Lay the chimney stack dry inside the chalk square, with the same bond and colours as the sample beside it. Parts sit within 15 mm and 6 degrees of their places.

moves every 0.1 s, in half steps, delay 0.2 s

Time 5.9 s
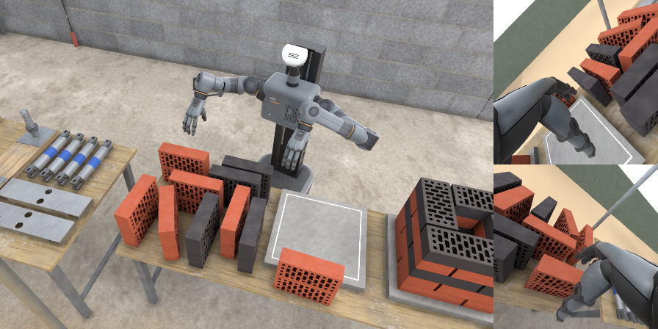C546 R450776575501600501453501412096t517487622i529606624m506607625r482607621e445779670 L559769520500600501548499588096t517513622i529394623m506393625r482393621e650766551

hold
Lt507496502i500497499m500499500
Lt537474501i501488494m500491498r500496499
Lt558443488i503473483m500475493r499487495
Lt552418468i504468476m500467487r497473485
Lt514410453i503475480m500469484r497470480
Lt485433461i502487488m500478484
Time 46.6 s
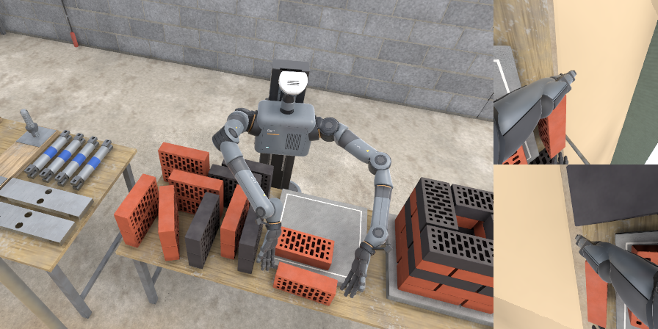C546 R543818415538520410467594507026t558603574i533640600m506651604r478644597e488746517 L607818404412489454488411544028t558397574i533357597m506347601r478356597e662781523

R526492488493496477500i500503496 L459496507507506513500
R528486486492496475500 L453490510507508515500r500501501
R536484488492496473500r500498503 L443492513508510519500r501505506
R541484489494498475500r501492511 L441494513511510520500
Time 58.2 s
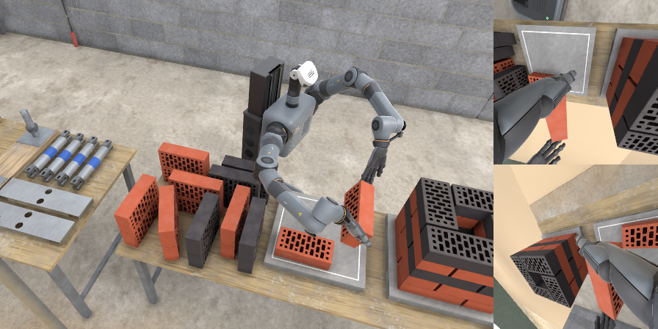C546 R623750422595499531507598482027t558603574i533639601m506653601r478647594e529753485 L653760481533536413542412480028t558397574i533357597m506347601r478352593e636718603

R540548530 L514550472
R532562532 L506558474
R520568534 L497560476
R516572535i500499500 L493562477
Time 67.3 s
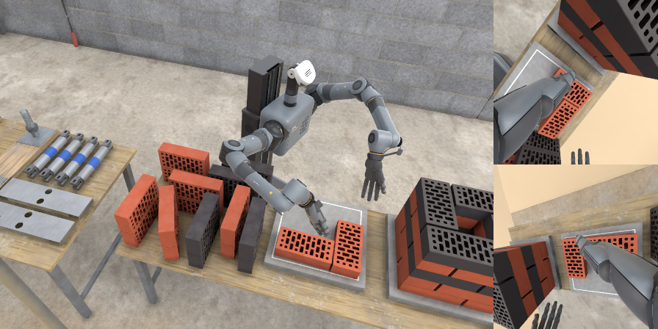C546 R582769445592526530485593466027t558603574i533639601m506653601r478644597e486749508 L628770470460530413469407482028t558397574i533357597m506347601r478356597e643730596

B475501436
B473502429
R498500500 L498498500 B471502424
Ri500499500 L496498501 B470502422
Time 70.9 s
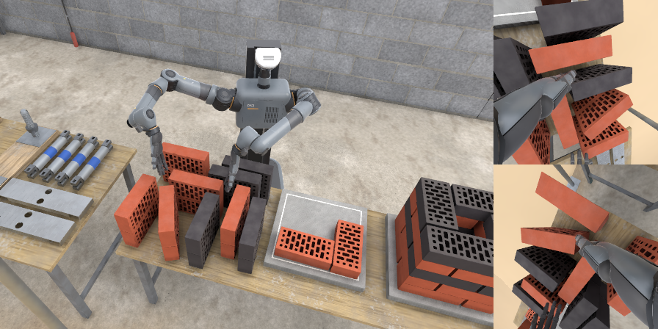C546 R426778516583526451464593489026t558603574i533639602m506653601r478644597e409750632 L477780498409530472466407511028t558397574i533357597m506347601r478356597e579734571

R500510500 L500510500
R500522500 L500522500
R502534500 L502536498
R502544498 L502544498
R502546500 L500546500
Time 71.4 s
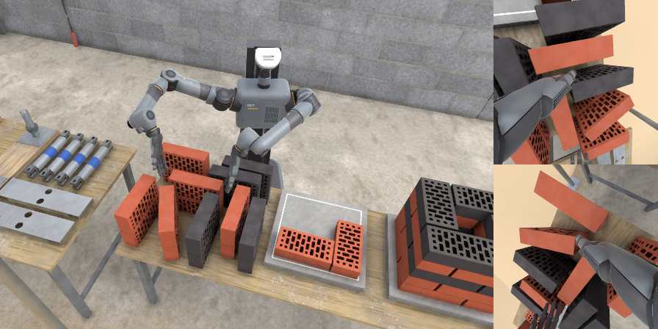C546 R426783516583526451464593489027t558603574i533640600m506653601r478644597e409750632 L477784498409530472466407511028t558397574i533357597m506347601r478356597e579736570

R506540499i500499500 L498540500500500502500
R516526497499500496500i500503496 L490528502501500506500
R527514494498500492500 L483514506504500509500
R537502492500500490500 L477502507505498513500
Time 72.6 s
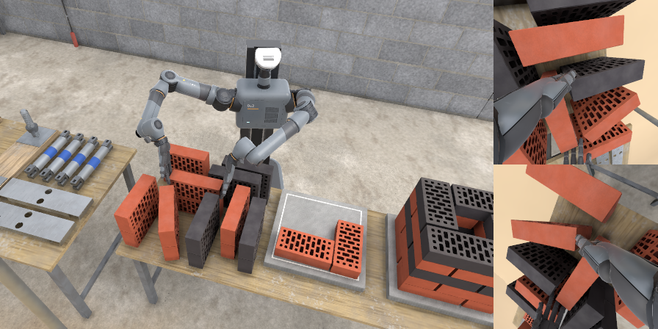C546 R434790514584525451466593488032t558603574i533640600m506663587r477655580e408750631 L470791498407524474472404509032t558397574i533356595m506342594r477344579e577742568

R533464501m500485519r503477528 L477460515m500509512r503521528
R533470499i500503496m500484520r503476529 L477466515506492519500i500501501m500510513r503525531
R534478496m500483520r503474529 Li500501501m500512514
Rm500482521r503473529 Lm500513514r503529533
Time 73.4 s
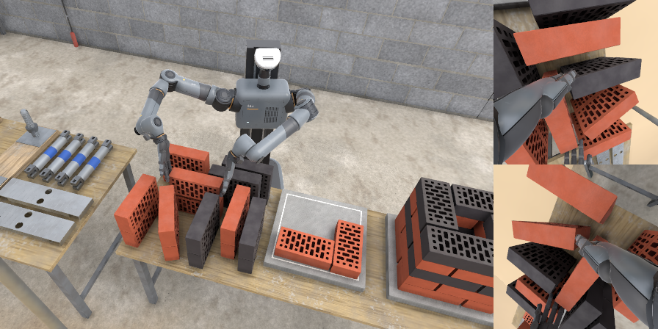C546 R433787515583526451465593490030t558603574i533640600m506659593r477652585e409750632 L471788498407525474471405509030t558397574i533357596m506344597r477346582e577741568

Ri500503496m500478522r504467530 Lm500513514r504535534
Rm500477523 Lm500513513r504538534
R542478495m500475523r504466530 L467476516m500513513r504536534
R542462495m500474523r504465530 L465460516m500513513
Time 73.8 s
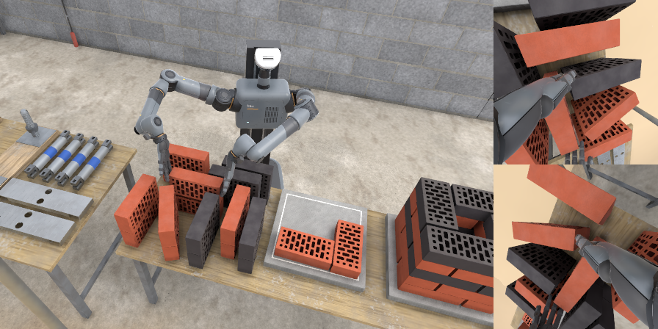C546 R433787515583527451464593490028t558603574i533639602m506657596r477650589e409750632 L471788498407526474470405509029t558397574i533357596m506346600r477347585e577740569

R544442494i500499500m500473524 L465440518e495492505
R544418494i500503496 L466416520r504535532e494482510
R546400496m500474522r503468526 L466398520r504534532e492480510
R548386495m500474522 L467384518m500513513e490480512
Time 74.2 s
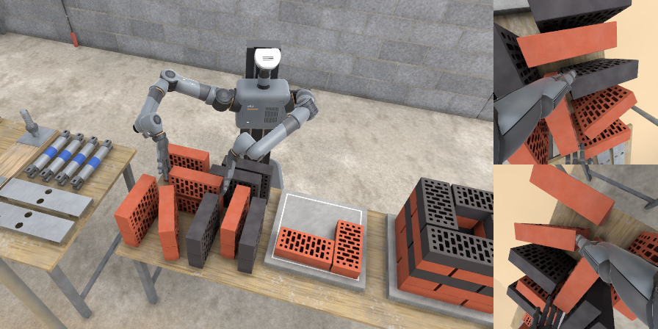C546 R432780515583528451463592490026t558603574i533638602m506654600r478648593e409749632 L472781498407527474470405510029t558397574i533357596m506347601r477348586e577737570

R550380495r503468526 L473380516e490480512
R559390491492502473500m500474521 L487388513510488526500r504533531e503480512
R573406488493506471500i500499500m500474521 L503404512510484528500e519478512
R593430483497510470500i500503496 L526428506509480531500
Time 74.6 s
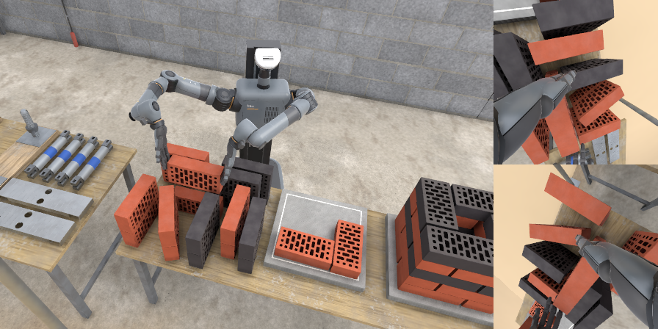C546 R433762515582528450463593491027t558603574i533640600m506653601r478647594e409749628 L473763498407527473470405509028t558397574i533357596m506347602r477348587e576731574

R606448480499514467500i500499500 L546446502509476531500
R618464478498518466500i501504494 L562462501511472530500
R624472478498522464500 L570470501511472530500m500511510
R625476480500522463500m500477517 L570472501509472531500
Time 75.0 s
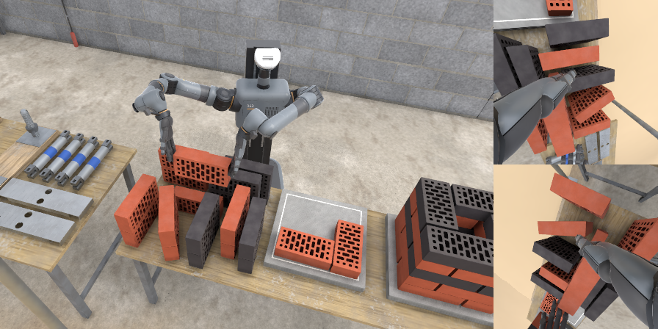C546 R443752512578526443467594497025t558603574i533638602m506651604r478647593e409749623 L487754496410525465472404505027t558397574i533357596m506349604r477348587e588726577

R623478481500520463500m500478517 L570472501509472531500e573490525
R623478481498520464500 L570474503509474531500m500508507e572492529
R621478483498520464500i500499500m500480515 L573476506509476531500e572500529
R622476485498518466500i500503496m500484512e511496459 L576476508507476531500m500504503e572506529
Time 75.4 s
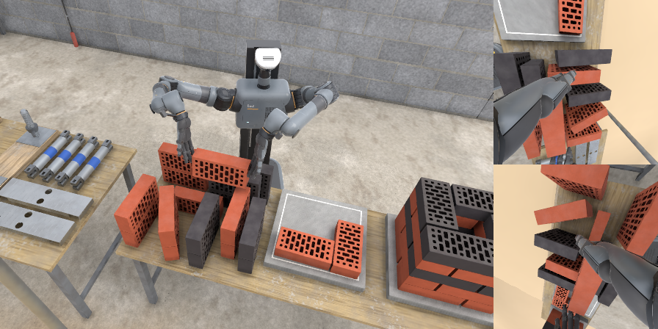C546 R461752507571522433474596505024t558603574i533640600m506648607r478647593e410750616 L510752492414522453474403501025t558397574i533357596m506353608r477348587e605723582

R622478485498518466500m500486511 L576476508507476531500m500502502e569510532
R622478485496520466500m500487509 L575478506507478531500m500499499e562512531
R620480485497520468500m500489508 L575478506507478529500m500498498
R620478487497518468500m500491506 L573476506506480527500m500497497
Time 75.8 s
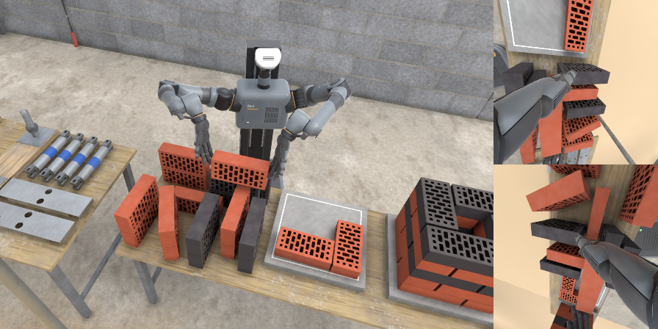C546 R480751504566520428481598510022t558603574i533640600m506644610r478647594e413749605 L534752490418519445478402500024t558397574i533357596m506355609r477348587e620725590

R621480489499518467500i500499500m500496503 L575476506506480527500m500495494
R623480489499516467500i500503496m500498502 L577478505504482528500m500494494
R623478489497516470500m500501500 L577476505504482528500
R623478489497516470500m500502499r503469525 L577476505504482528500e540520534
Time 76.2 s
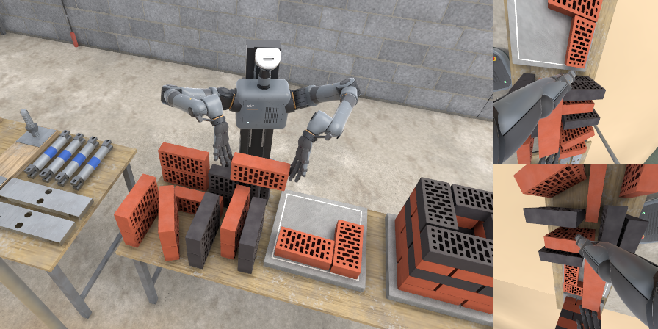C546 R499751501562519423486598513020t558603574i533639602m506641613r478647594e420747593 L557752489422516440480402500026t558397574i533357596m506351605r477348587e632729597

R621480491497516470500m500503498 L577476505502484526500e537518535
R621480493497516470500i500499500m500503497r503467526 L575476506502486526500r504533530e533522529
R621480493497516470500m500508492r503469525 L577478505502486526500e528522526
R623480493i500503496 L579478503502486526500r504530528
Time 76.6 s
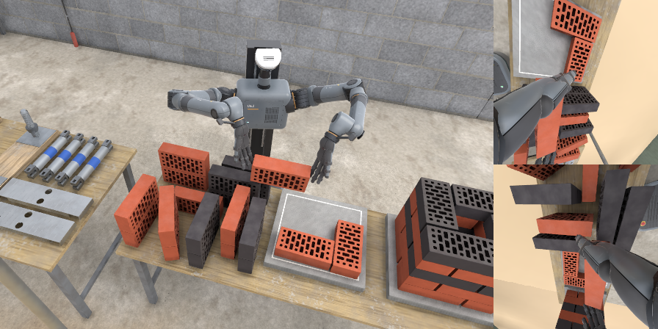C546 R520751499559517421490599514022t558603574i533640600m506644611r478647593e432743581 L581752488425512435482402502028t558397574i533357596m506347601r477349588e641734604

R623480493496514472500m500507493e581476457 L577476503502488526500
R625480492496514472500 L576474501501490524500r504530528
R626480494498514472500 L577476503499490525500
R626480494r503469525 L576476501499490525500
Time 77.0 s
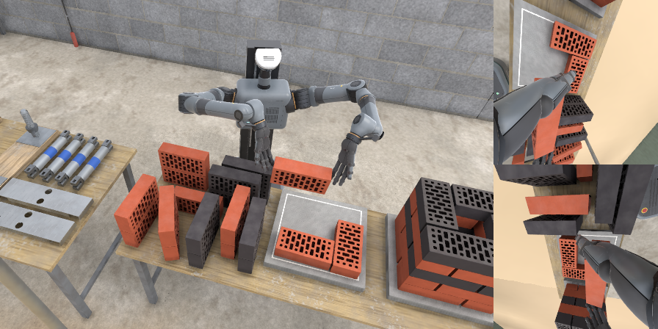C546 R545751496558516420493599514026t558603574i533640601m506652602r478647593e448739572 L607752486427509432483402506028t558397574i533357596m506347601r477350589e646739609

R628478494i500499500 L576476499499490525500r504531528
R628478494496512474500i500503496 L576476499499492525500
R628480494 L574474500499494525500e499510488
R620480496496512474500 L566474500499494523500e496506482
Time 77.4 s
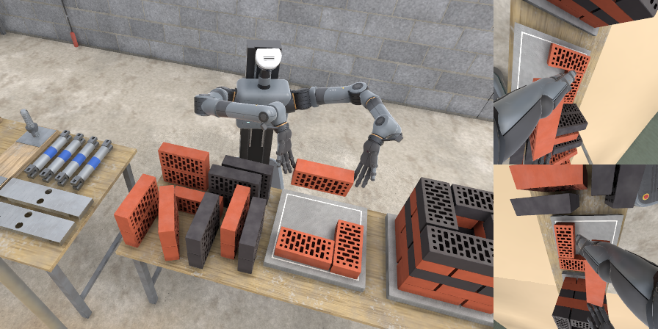C546 R565751494557516419494599515026t558603574i533638602m506653602r478647593e469737566 L628752485428505431484402510028t558397574i533357596m506347601r477350590e648743609

R610480496 L555476500499494523500e495510479
R589480496 L537478500501494524500e494514475
R569480499498512474500i500499500 L518476500501494524500e494508481
R545478500i500503496 L492474500
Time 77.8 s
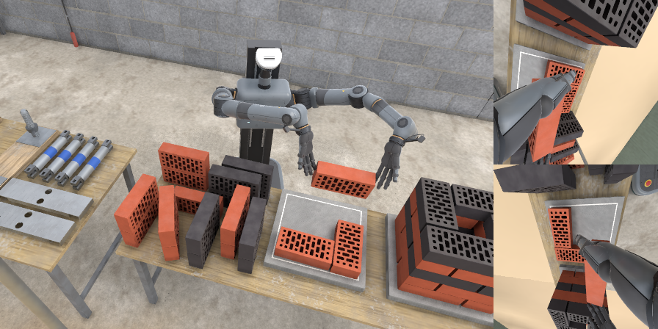C546 R586752493557515419495599515027t558603574i533640600m506653602r478647594e488738566 L650751485429503430483402514028t558397574i533357596m506347601r478350590e647746604

R525476503496510474500 L472474502r504531527
R517476504
hold
Ri500499500
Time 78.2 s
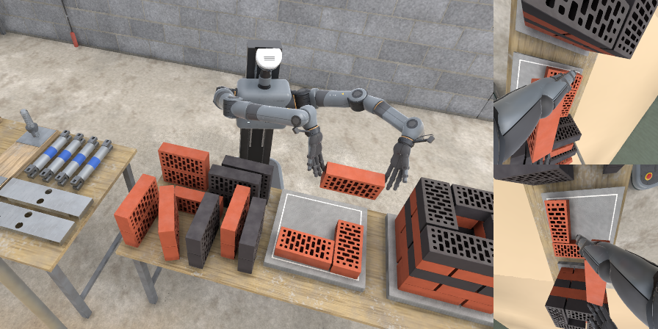C546 R591752492557515419495599515027t558603574i533640600m506653602r478647593e492738566 L655751484429502429483403515028t558397574i533357596m506347601r478351591e646746603

Ri500503496
hold
hold
R519498502 L457492499
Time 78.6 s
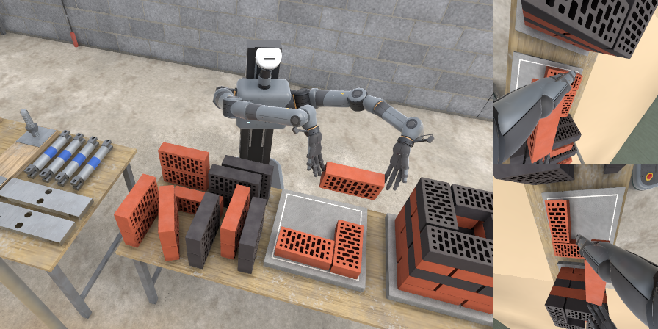C546 R591752492557515420495599515027t558603574i533639601m506653602r478647594e492738566 L655751484429502429483403515028t558397574i533357596m506347601r478351591e646746603

R521520501 L452510494
R522544499i500499500 L449534493
R522558497 L450550495
R522564499 L452564498
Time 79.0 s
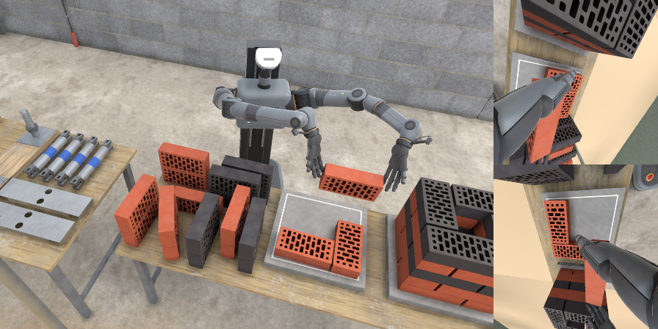C546 R591760493558516420494599515027t558603574i533640600m506653602r478648592e491741565 L653758483429502429481403516028t558397574i533357596m506347601r478351591e648748604

R524564499i501505494r503469527 L455568500
R524566499r504468527 L457570501
R524566499 L459572501509496531500
R522566497 L457576501e503516497
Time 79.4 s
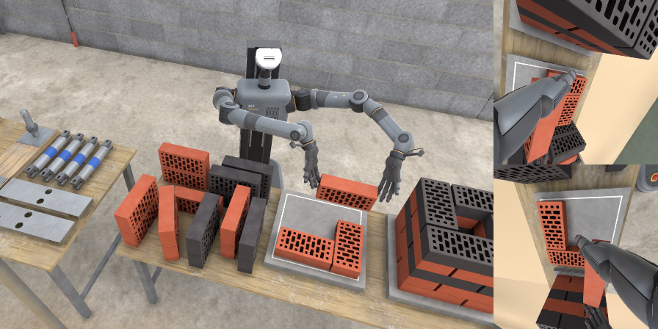C546 R592777493558516420494599515026t558603574i533638602m506653602r477650589e488747562 L652774483429502429481403516028t558397574i533357596m506347601r478351591e650753607

R522562497i500499500r504467529 L457574501e503518495
R523556495i500503496r504467529 L457566501
R523548495r504467529 L460558503
R522532497 L460544503r504531527
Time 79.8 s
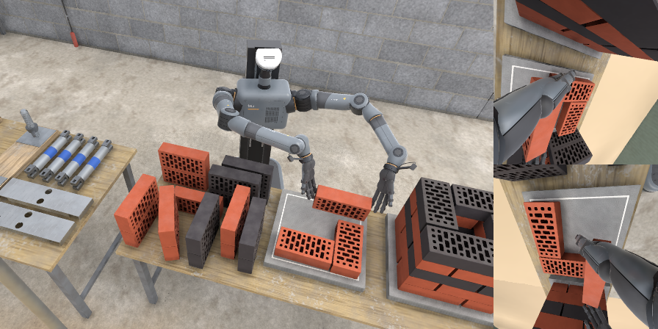C546 R592796493558516420494599515026t558603574i533639602m506653602r477651587e488754560 L652794482429501429482403516028t558397574i533357596m506347601r478351591e652758606

R522516499 L460530505
R518502500 L462512506508498527500
R516492500i500499500r504467530 L462504506r504532526
R515488501494514475500 L464500506
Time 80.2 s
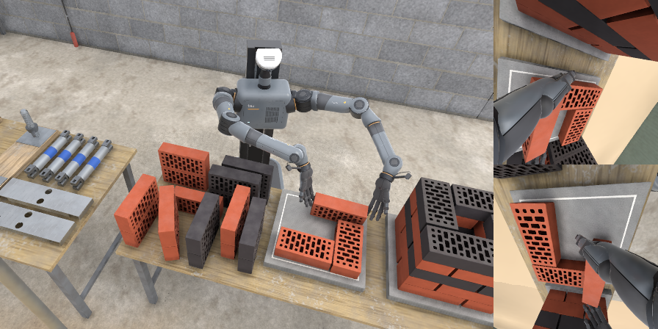C546 R592808494558516420494599515027t558603574i533640600m506653602r477651587e488757559 L652806483430501429482403516028t558397574i533357596m506347601r478352592e652761606

R515488501495512477500 L464498504
R516490497i501505494 L462498504510498524500r504531523
R515492495 L462500504
R518492498 L463498508
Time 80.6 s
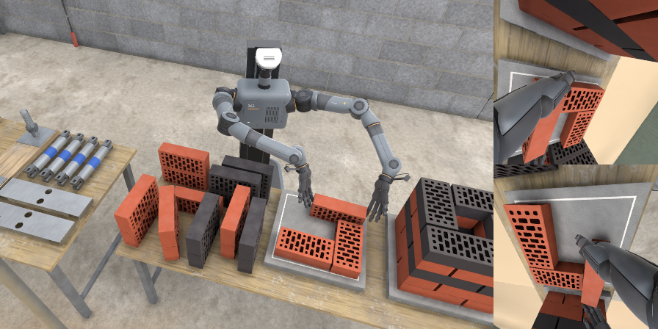C546 R591811496559515420495599515025t558603574i533637604m506653602r477650589e488757559 L653808484430501429483403516028t558397574i533357596m506347601r478355596e652762606

R519492502494512481500 L464498512
R520490508492512481500i500499500 L463498519
R521488514i500503496r503470525e524482507 L464496524
R525488521r503470524e524484507 L466494532
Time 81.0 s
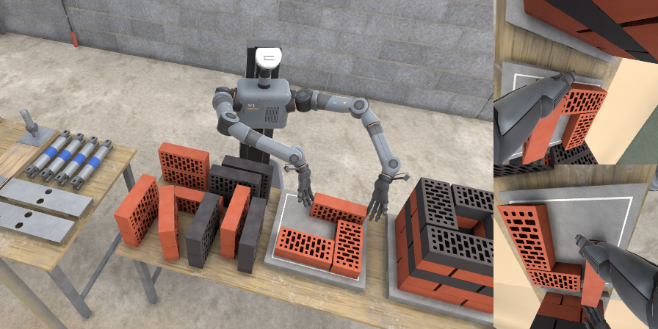C546 R591813498559516421495599516027t558603574i533640600m506653602r478647593e488757559 L654810486430502429482403515028t558397574i533357596m506347601r478357598e653762608

R533488527r503470523 L470494540
R538486532 L471494543r503526519
R541488536r503474520 L472498547r503525518
R543492537493510477500i500499500 L470502550r503524517
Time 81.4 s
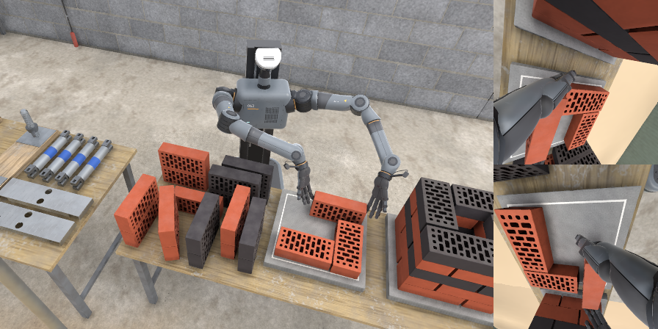C546 R591813503557516420494599515027t558603574i533640600m506653602r478642599e489754560 L656810492430502428481403517028t558397574i533357596m506347601r479359601e655760615

R546496539r503476518 L469508552r503522516
R545500535493510477500i500503496 L467514553511502532500r503521516
R543504529r502477518 L464520551r502520516
R540510524491512477500 L461526544r502520516
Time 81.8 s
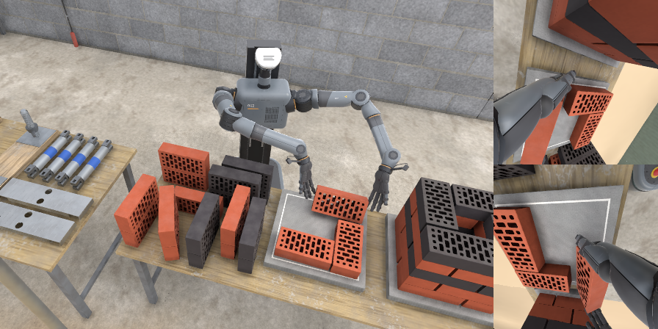C546 R596815515557517420495598517026t558603574i533637603m506653602r478643599e492752561 L660811505430502428480404517028t558397574i533357596m506347601r478359600e657759624

R539514518r503475520 L461528535r502520516
R532512507491512477500r503474521 L458526524r503521518
R526506498i500499500r503473523 L456520514r503522519
R521494491i500503496r503471525 L454508506
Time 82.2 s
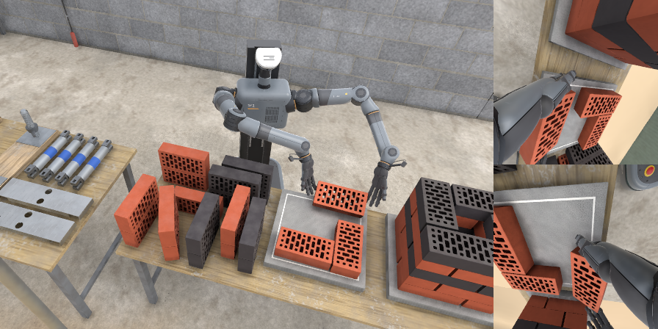C546 R599821522558517420495598517027t558603574i533640600m506653602r478648593e497754561 L662817513430503429480403516028t558397574i533357596m506347601r478354595e657758629

R520486487r503471526 Lr503525522
Rr503470526 L456494497
R521482485r503469526 Lr503526523
L458496497r503527523
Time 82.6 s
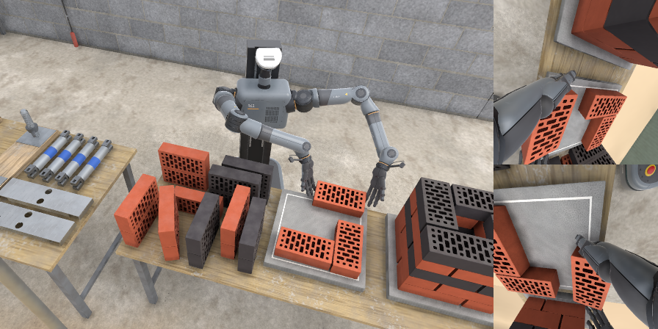C546 R599823523558516420495599516027t558603574i533640601m506653602r478649591e497755561 L662819514429503429481403515028t558397574i533357596m506347601r478353593e657758629

R519482477i500499500r503469527 L455496490r503528523
R517484467493512477500i500503496r503469526 L452496480r503528523
R512484454e506506501 L448496471r503528523
R508486445491510477500 L446498461505496530500r503529523
R504488436489510480500r503469527 L444500453e496506462
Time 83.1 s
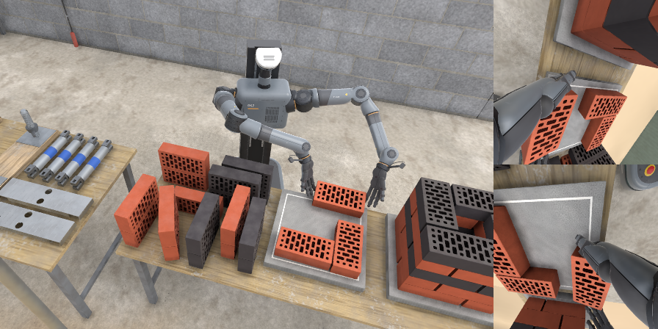C546 R599823522558517420496598518026t558603574i533639602m506653602r478649590e496755561 L661819513429503429481403515028t558397574i533357596m506347601r478354594e657759627

R503490432488510482500 L442500450505496530500r504529523
R504490434488508482500i500499500 L442498450r503529523
R502490436i500503496 L445500455505496530500
R504492446484508485500i500499500 L449500464504494528500
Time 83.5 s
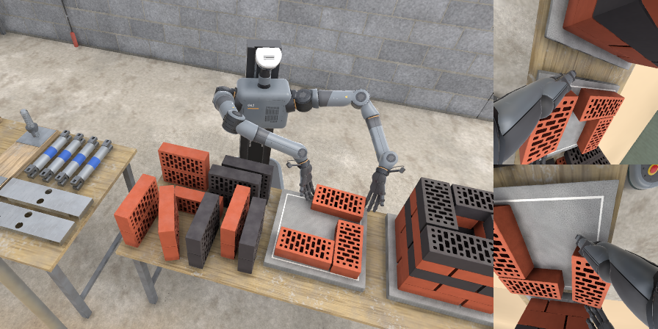C546 R596824512559518421498598520027t558603574i533640601m506653602r477650589e492757560 L658821503430503428481403515028t558397574i533357596m506347601r478355596e656761620

R507494457485506487500i501504494 L455502475
R507498468485506489500 L462504484506496525500
R506498474486508491500 L470504492505498521500
R498502482486508493500 L481506498504498518500r503525519
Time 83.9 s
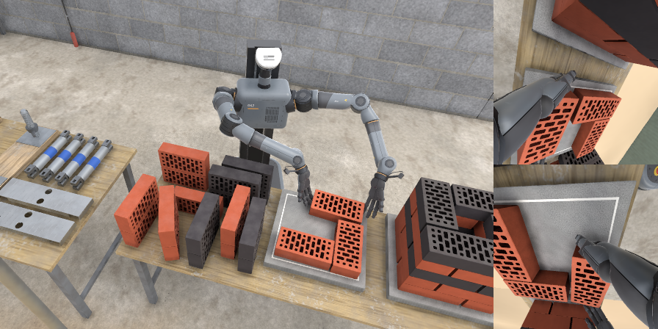C546 R594826507560518422497598520026t558603574i533639601m506653602r478649591e490760559 L657823498432502427481403515028t558397574i533357596m506347601r478358599e656763616

R489502488487506495500r503469525 L496504501503498514500
R479496490489508496500r503471522 L506498501502498510500r502519513
R476484493491506498500i500499500 L515486501501496506500r502515509
R483460498493504497500i500503496r502479512 L515464501501496504500r501506504
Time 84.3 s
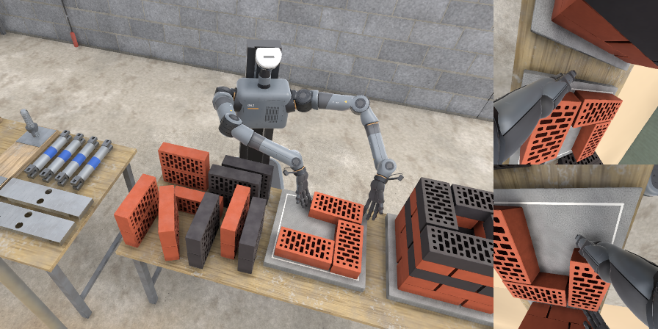C546 R590828507561518423493598517027t558603574i533640600m506653602r479632608e489759559 L659825498431502427480403516028t558397574i533357596m506347601r480372612e656764615

R488438501495504497500r501487506 L513440503500498502500r501500500
R490418500498502498500r500496502 L501422504r499487492
R484406493498500498500r499509496 L486412501502500500500r498481485
R471408488498498498500r498522487e458456512 L467408497503502495500
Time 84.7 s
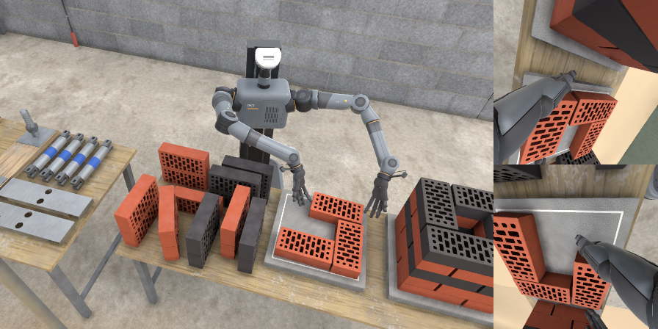C546 R587819507560516422492599514027t558603574i533640600m506653602r481613619e484753559 L661816498432502426480403516028t558397574i533357596m506347601r480377615e656760618

R458410485496496499500i500499500r498522485 L452412496503504493500r499489489
R447416481496494501500i500503496r498516488 L437418494502504491500r499494494
R437420477496494501500i500499500r499510491 L426422492504506491500
R433422476496494501500i501504494r499508492 L423424493504506491500
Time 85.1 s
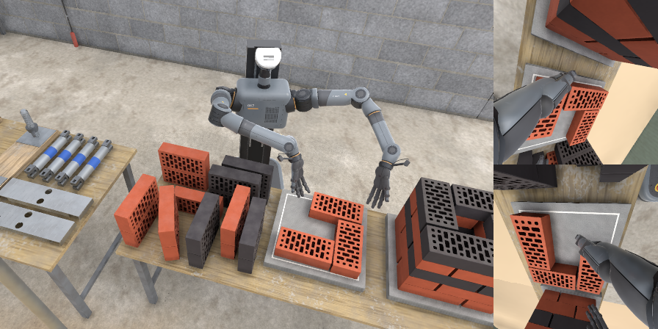C546 R579797504563515423492599512026t558603574i533638602m506653602r479636605e473745562 L651795497432507427476404514028t558397574i533357596m506347601r478357598e656755622

R433424476498492500500 L423426493504506491500r500500499e491474498
R433430476498492502500 L421430493504506491500r500501500
R431438476497492503500 L416438492506506490500r500500499
R428448473496492501500 L414454493506508490500
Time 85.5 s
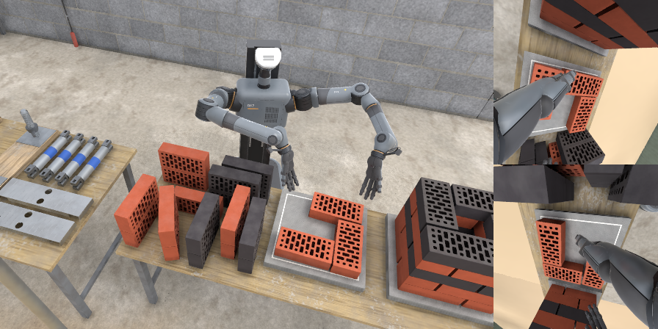C546 R566782500566514426490599511027t558603574i533639601m506653602r478644598e458742566 L636781496429513430470405512028t558397574i533357596m506347601r478356597e654750622

R422462472496492501500 L408466492506508490500
R417478469496490501500i500499500 L399480490506508490500
R413488468494490501500i500503496 L395492491508508490500r500500501
R411494469494490501500 L395498491508510490500e474474457
